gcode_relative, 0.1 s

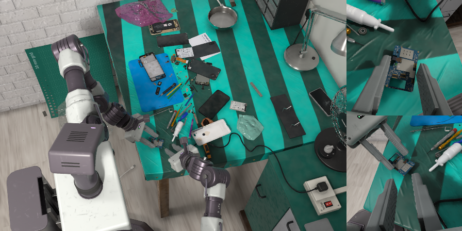R 349 259 90, -29 77 -57, 93 36 0, 24. L 308 331 33, 61 -35 -71, -50 -87 0, 41. Camera 146 -448 1557, 15 49 -86, 96 -28 1

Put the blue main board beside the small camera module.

T2 G91 G1 X0.3 Y-0.1 Z-3.3 A0.0 B0.0 C0.0 S37.4
